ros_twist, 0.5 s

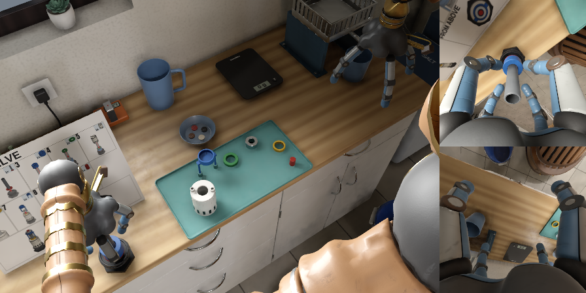R 424 -422 217, 0 0 -100, 64 77 0, 195, tips 0 -110 179, 109 0 179, 0 109 179, -109 0 179. L 636 407 133, 0 -1 -100, -20 -98 0, 68, tips 0 44 178, 43 1 179, 0 -44 179, -43 0 178. Camera 131 458 1050, 43 -39 -81, -72 -69 -5

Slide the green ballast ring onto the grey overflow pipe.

right_twist: {linear: {x: 0.000, y: 0.000, z: 0.000}, angular: {x: 0.00, y: 0.00, z: 0.00}}
right_gripper: {position: 0.195}
right_thumb: {thumb_x: 0.000, thumb_y: 0.000, thumb_z: 0.000}
right_index: {index_x: 0.000, index_y: 0.000, index_z: 0.000}
right_middle: {middle_x: 0.000, middle_y: 0.000, middle_z: 0.000}
right_ring: {ring_x: 0.000, ring_y: 0.000, ring_z: 0.000}
left_twist: {linear: {x: -0.003, y: -0.063, z: 0.180}, angular: {x: 0.00, y: -0.01, z: -0.14}}
left_gripper: {position: 0.067}
left_thumb: {thumb_x: 0.000, thumb_y: 0.000, thumb_z: 0.000}
left_index: {index_x: 0.000, index_y: 0.000, index_z: 0.000}
left_middle: {middle_x: 0.000, middle_y: 0.000, middle_z: 0.000}
left_ring: {ring_x: 0.000, ring_y: 0.000, ring_z: 0.000}
